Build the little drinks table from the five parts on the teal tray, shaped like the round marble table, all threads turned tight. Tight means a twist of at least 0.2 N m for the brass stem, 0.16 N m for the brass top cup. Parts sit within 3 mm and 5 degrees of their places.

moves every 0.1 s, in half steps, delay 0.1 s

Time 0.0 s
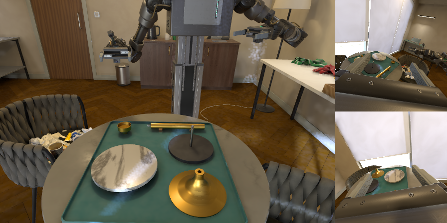C527 R446552473518507402402499482110e445569598 L591526494416507447447499585110e696535570

hold
B504500497
B516500489
B531499479
B543499470
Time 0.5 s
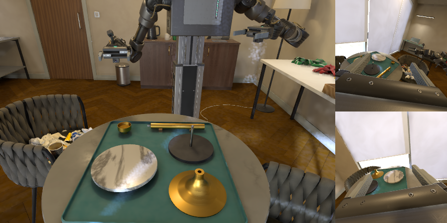C527 R445551472516506401401499484110e445569597 L589526490414507449448500586110e696535566

R498506488 B552498465
L497502492 B556498462
B555498463
B550499467
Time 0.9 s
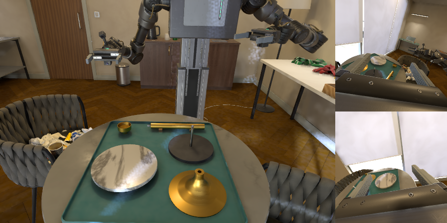C527 R434552459505507400400499495110e449569586 L580526461409507459458499591110e695535528

B541499473
B528499480
B513500491
R502496508 L503496510
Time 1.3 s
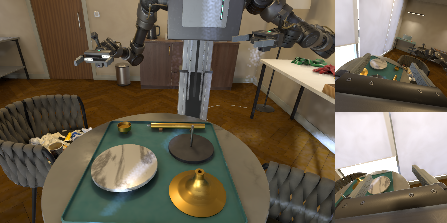C527 R426552452497508400400499503110e450569576 L571527442406507466465499594110e691536497

hold
L503498505
hold
hold
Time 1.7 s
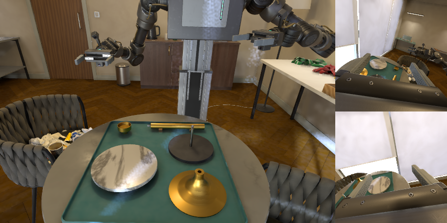C527 R427552453497507400400499502110e450569576 L572526444407507465465499594110e691535497

hold
hold
R522512500504490504460 L492516484501496497460
R546526493509478509460 L481536458504494494460
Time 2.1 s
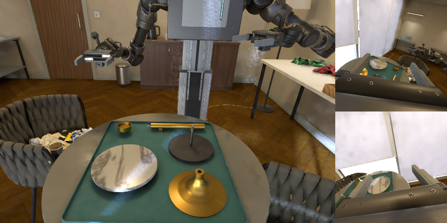C527 R427552453498507400400499502110e450569576 L572526443407507465465499594110e691535497

R567542486515468512460 L469556435508490489460
R577550484517462516500 L466566423509488487461
R585554486520456517465 L463572418509486487500
R589552489520454517500 L464572420509486487500
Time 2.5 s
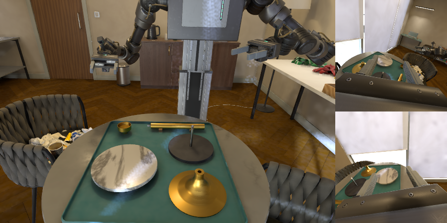C527 R441561450519518404403490479073e444567575 L566538430410516459458498591063e683543490

R589552491520456517500 L464572420509486487500
R588554492521456519500 L463574418508486485500
R587554490519456520500 L463574418509486487500
R585554491518456518500 L465574417509484487500
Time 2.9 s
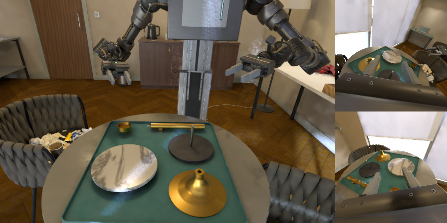C527 R459571448544535418416483448060e431563567 L558553413416526452450497586060e669551480

R584554494520456517500e456496408 L466572419509484487500
R583554496521454519500e463496395 L464572420508486485500
R580556495521454519500 L465574417508486485500
R576558495520456517500 L465574417509486487500
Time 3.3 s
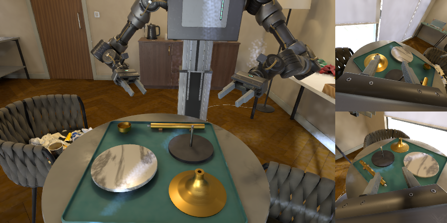C527 R476583447561551440439483423060e423562549 L550568397424537447441497581060e655555472

R573562499520456517500 L464576420509484487500
R571566503521456519500e494488382 L462574425509484487500
R564570503521456519500e494478380 L460578429509484487500
R555572506520458517500e501476386 L460578433509486487500
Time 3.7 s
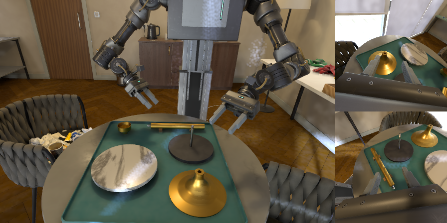C527 R491596446568566469468489406060e421561526 L543583381434547442433498575060e639556464

R547568508517460516500e511478396 L461572441509486487500
R536558509513466513500e515480410 L467560452507488487500
R526542507510476511500e514484435 L476542465504492491500
R516526505508486507500e512490456 L486528480502494495500
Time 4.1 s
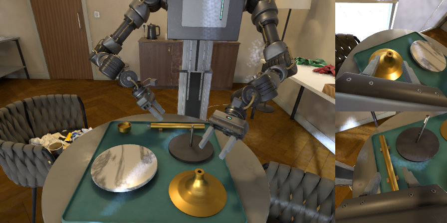C527 R500609448566575494494498400060e422557505 L535598370443556440428499569060e621554457

R508512503 L495512489
R504504503501498502500
R501500502
hold
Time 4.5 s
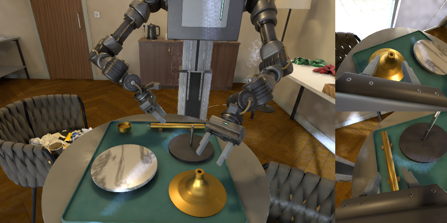C527 R501612448564577499498500400060e424556499 L533600367445557439426500568060e615553456

L501500502
L492508493
L480522479
L468532467
L464538460
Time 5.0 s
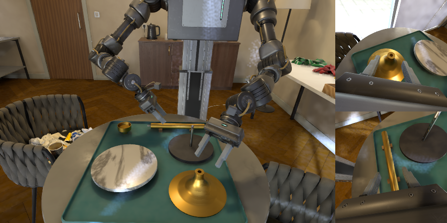C527 R501612448564577499498500400060e424556499 L532602366445557439426500568060e612552455

L467532465
L478522475500498500500
L488512486500498500460
L495508494500500500460
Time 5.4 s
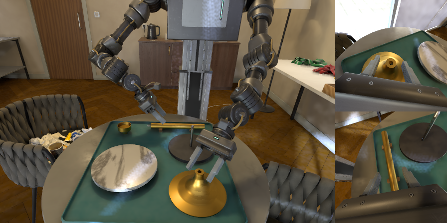C527 R501612448564577499498500400060e424556499 L525608359445557439426500567060e593544451

L498504496500500500460
L499502498502500499471
hold
hold
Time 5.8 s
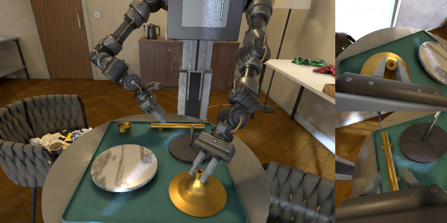C527 R501612448564577499498500400060e424556499 L524610358445557440426500567027e586539450

hold
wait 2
L499478503
L498456505500504500500
L503432514498506501500
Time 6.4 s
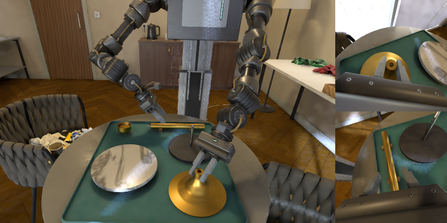C527 R501612448564577499498500400060e424556499 L524609358445558440426500567027e588541450

L504414530499510503500
L502408548498510501500
L500408563498512501500
L498418577500512500500
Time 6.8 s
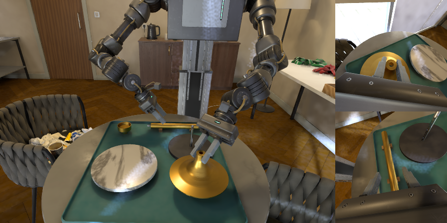C527 R501612448564577499498500400060e424556499 L525593363442558443430500571027e607546450

L501424582501512502500e555518515
L498436590501512502500
L498456599501512502500
L498476606498512501500
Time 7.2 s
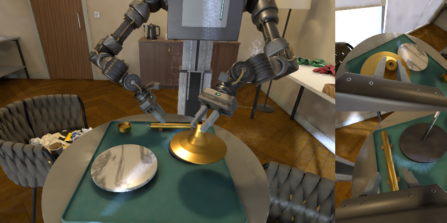C527 R501612448564577499498500400060e424556499 L525578380438558447435500576027e619550454

L498498608498514501500
L498510604501512502500
L498514590501510502500
L497510571500508500500e513526531
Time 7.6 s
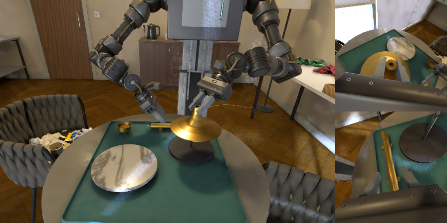C527 R501612448564577499498500400060e424556499 L525577401433557452442500581026e627556460

L497508547e506520521
L497504526
L499500512501502502500
hold
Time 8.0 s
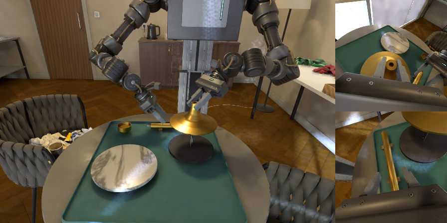C527 R501612448564577499498500400060e424556499 L525579412432558455445500583026e630560465

L500498500
hold
L498502501
L498524501
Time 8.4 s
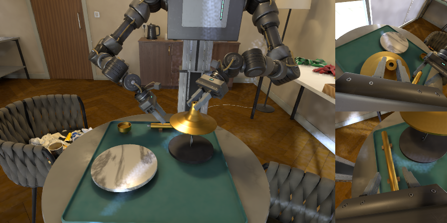C527 R501612448564577499498500400060e424556499 L525579412431557455445500584026e630560465

L501550502
L501566502
L500564500
L500556500
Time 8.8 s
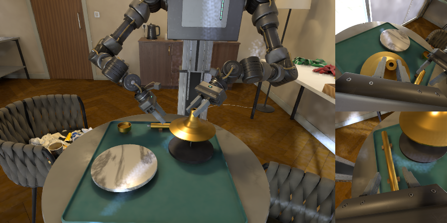C527 R501612448564577499498500400060e424556499 L525587412431557455445500584026e630563468

L501542502
L501536502
L501532502
L501534502
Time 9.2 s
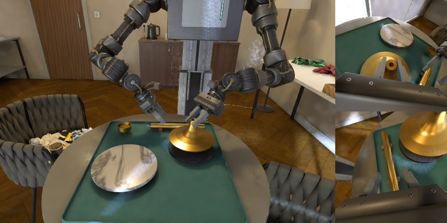C527 R501612448564577499498500400060e424556499 L524597411431557455445500584027e630566472

L501534502
L501530502
L502526504
L502514504
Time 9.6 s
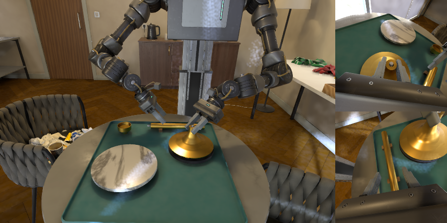C527 R501612448564577499498500400060e424556499 L524605411431557455445500584026e629568474

hold
hold
L501502502500500500518
hold
hold
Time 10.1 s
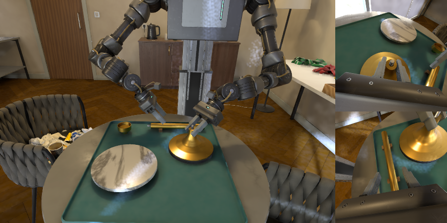C527 R501612448564577499498500400060e424556499 L524606411431557455445500584026e629568474

L501500502
hold
hold
R503502501 L504496503500500500525
R516518501e506502495 L520482512500504500500
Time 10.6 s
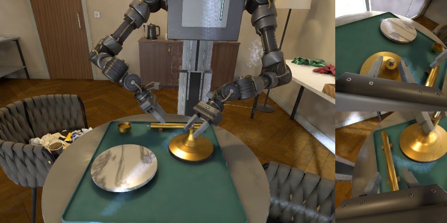C527 R501612448564577499498500400060e424556499 L525606412431557455445500584044e629568474

R530536501499498498500e513504489 L540466527500510500500
R538546499 L563450536498516501500
R538546499 L578440539499518503500e589472504
R530536501 L589434534499520503500e595460502
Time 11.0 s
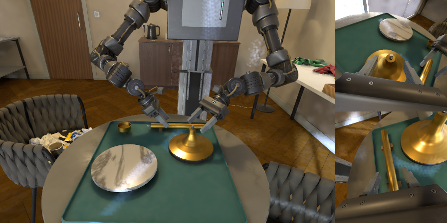C527 R506618448565576499499500400060e427557498 L532600416429557459450500587069e638565475

R519524502500500500460 L591436526499520503500
R510514502500500500460 L596436517499522503500
R505508502500500500460 L595440515501520502500
R503502501500500500466 L587444512501518502500
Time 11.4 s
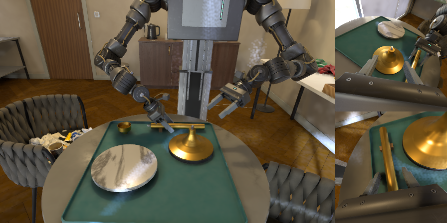C527 R510624448565576499499500400051e431560497 L550587422423555468462500593069e658556475

L574452510498516501500
L553466507498512501500
L531478504500508500500
L513490503
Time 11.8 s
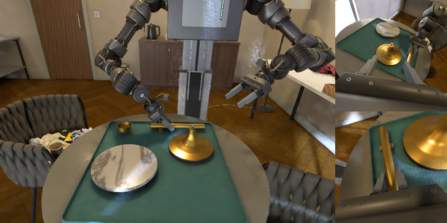C527 R511624449565576499499500400025e431561497 L566577424419554477473501596069e672544477

R499500498500500500490 L504496500
hold
hold
hold
R499470498494494505500
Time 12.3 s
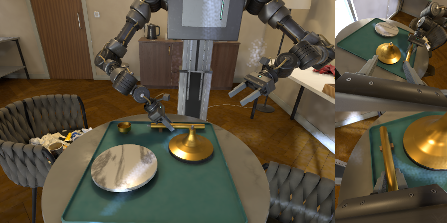C527 R511624448565576500499500400025e431560497 L567576424419555478474500597069e673544477

R497438499487488511500
R500406496481482516500e473454460
R503392496479478520500e469432435
R504400489475474522500e478418420
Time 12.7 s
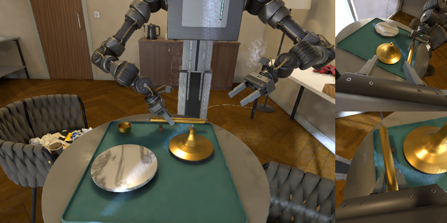C527 R511611448557582497509491401025e426552489 L567577424419555478474500597069e673544477

R504422485474472524500e492420417
R506438481472470525500e505420417
R507444479472470525500e515420419
R509448478472470525500e525418420
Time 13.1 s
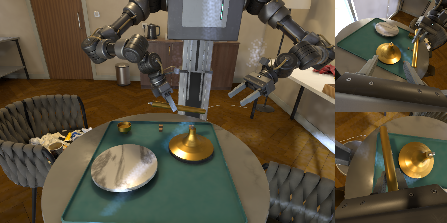C527 R511597445545589492528477407025e426540477 L567577424419555478474500597069e673544477

R512448474472470525500e532414421
R512448474472472525500e543410425
R511446472471472526500e547404429
R512446471471470526500e552398434
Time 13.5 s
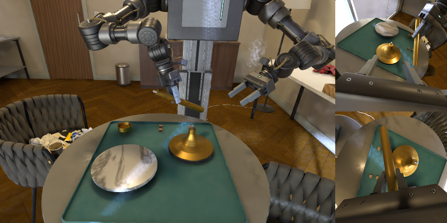C527 R513586439529594480554466423025e435518457 L567577424419555478474500597069e673544477

R512446471472470525500e561396443
R512446471472472525500e564394450
R511446472471472526500e571390458
R511444472471472528500e576392464
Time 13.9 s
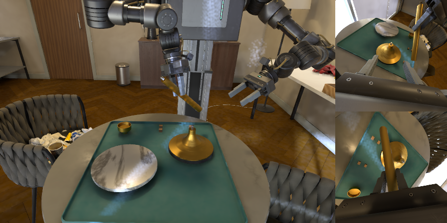C527 R516576434518593467572464441025e444502448 L567577424419555478474500597069e673544477

R513444473473470527500e579390474 Le501500502
R515444472472470525500e584392485
R514450470471472526500e586400493
R517452467471472526500e589406500
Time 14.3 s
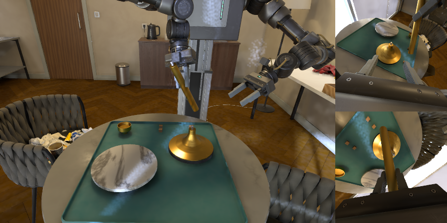C527 R518564427509586449590472468025e465475442 L567577424419555478474500597069e673544477

R517464467471470528500e585424504
R521476461471470526500e583448505
R525488456472472525500e581470504
R529504454474474524500e569498499
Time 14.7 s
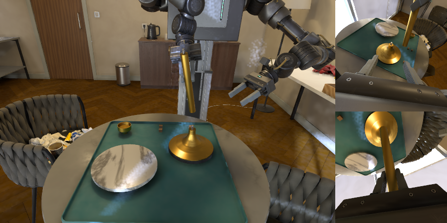C527 R522558421506576436598484489025e478465443 L567576424419555478474500597069e673544477

R528514457477478521500e549522495 L500500500
R521514470483484515500e529526495
R512510480489488510500e513520496
R504504491e504506498
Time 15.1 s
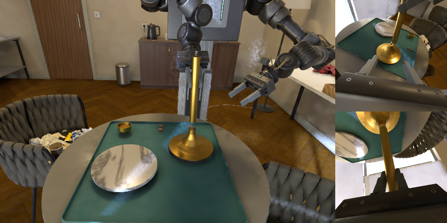C527 R527560412506566425600498506025e489467443 L567577424419555478474500597069e673544477

Re502504499
hold
hold
hold
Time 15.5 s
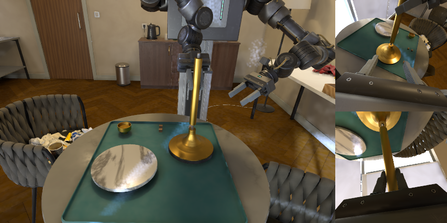C527 R528561411507565424600500509025e490468442 L567576424419555478474500597069e673544477

R500500500
R499502498
R499504498
R500506500
R501508502
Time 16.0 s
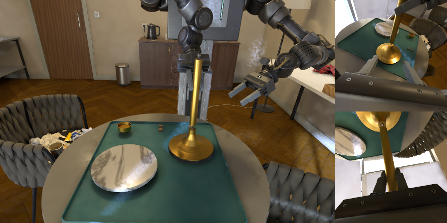C527 R528562410507565424600500509025e489469442 L567576424419555478474500597069e673544477

R501508502
R499508503
R499508503
R501508502
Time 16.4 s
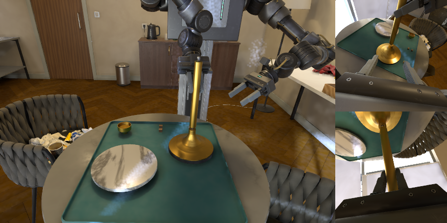C527 R528564410507565424600500509025e489471441 L567576424419555478474500597069e673544477

R500508500
R500508500
R501498502
R500498500
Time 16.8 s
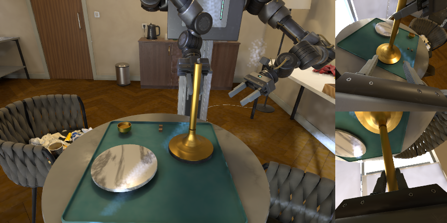C527 R528565410507565424600500509025e489472441 L567576424419555478474500597069e673544477

hold
hold
hold
hold
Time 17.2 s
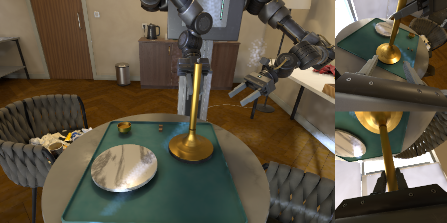C527 R528565410507565424600500509025e490472441 L567576424419555478474500597069e673544477

R500500500500500500512
hold
hold
hold
R500494500502502499507
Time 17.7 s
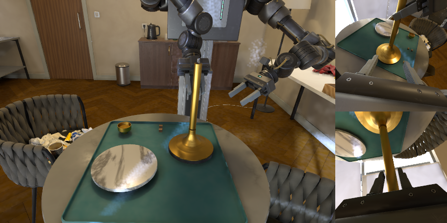C527 R528565410507565424600500509037e489472441 L567576424419555478474500597069e673544477

R499468503507506501500
R497448504516510501500
R496452506529516499500
R496470506539520498500
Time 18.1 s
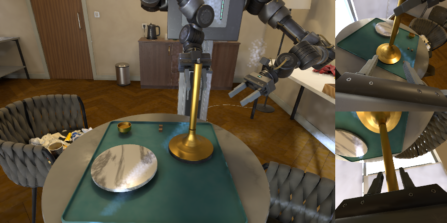C527 R528560410504569427600500505044e488466443 L567577424419555478474500597069e673544477

R497480504546524497500
R497480504547524496500
R500482504547524495500
R502484508546522493500
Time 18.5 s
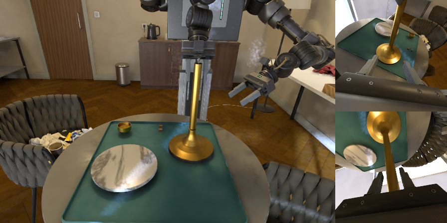C527 R527555411495587451599499489044e481459445 L567576424419555478474500597069e673544477

R500486509546524490500
R499486507544524489500
R501488506539522489500
R500490504533518490500
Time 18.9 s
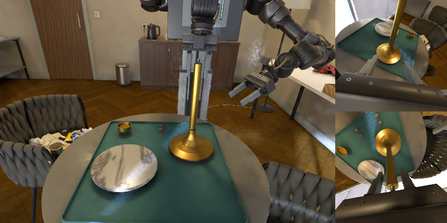C527 R527551413496598481596499472044e478458445 L567576424419555478474500597069e673544477

R502490504523512493500e503498501
R502490504513508496478e506490504
R501496502
R498502501
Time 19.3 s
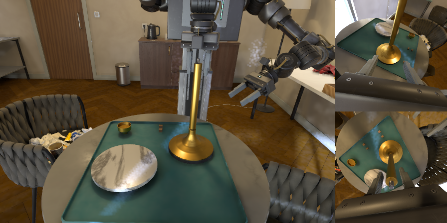C527 R527549413500600499593500463044e478459445 L567577424419555478474500597069e673544477

hold
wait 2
R498504501500500500495
hold
hold
